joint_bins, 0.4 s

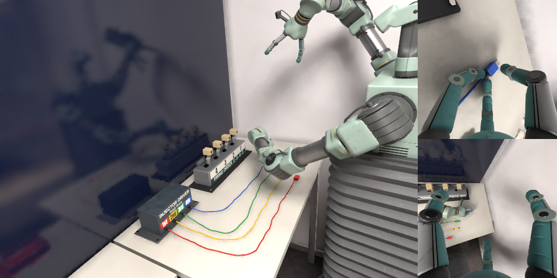R joints 145 18 -95 97 -135 137 -46, 471 -115 564, 65 -35 -68, -45 -89 3, 142, tips 0 -82 147, 71 41 147, -71 41 147. L joints 53 0 -56 64 -132 70 -56, 580 -164 22, 14 -70 -71, 13 -69 71, 26, tips 0 35 147, 12 -7 147, -12 -7 147. Torso joints 408. Base. Camera -29 975 630, 63 -69 -36, -76 -64 -11

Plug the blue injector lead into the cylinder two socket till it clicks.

128 128 128 128 128 128 128 255 128 128 128 128 128 128 128 128 128 129 125 128 123 129 126 127 46 128 128 128 128 128 128 128 128 128 128 128 128 128
